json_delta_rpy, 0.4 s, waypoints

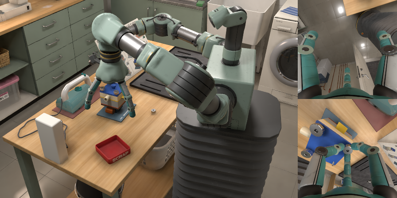R 620 -237 158, 0 0 -100, -3 -100 0, 19, tips 0 -17 146, 16 9 146, -16 9 146. L 347 357 476, 0 0 -100, 0 -100 0, 142, tips 0 82 147, 71 -41 147, -71 -41 147. Base. Camera 12 1121 1060, 23 -79 -57, -96 -28 0

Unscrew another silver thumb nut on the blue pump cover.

{"right": {"position": {"x": 0.8, "y": -1.5, "z": -0.2}, "rotation": {"roll": -0.2, "pitch": 0.2, "yaw": 56.8}, "grip": 0.03, "thumb": {"thumb_x": 0.0, "thumb_y": 10.9, "thumb_z": -5.0}, "index": {"index_x": -13.5, "index_y": -8.2, "index_z": -7.0}, "middle": {"middle_x": 13.8, "middle_y": -6.0, "middle_z": -6.5}}, "left": {"position": {"x": 0.2, "y": -0.3, "z": 0.0}, "rotation": {"roll": 0.1, "pitch": 0.0, "yaw": 0.0}}, "base": {"forward": -0.1, "left": -0.2, "turn_left": 0.0}}
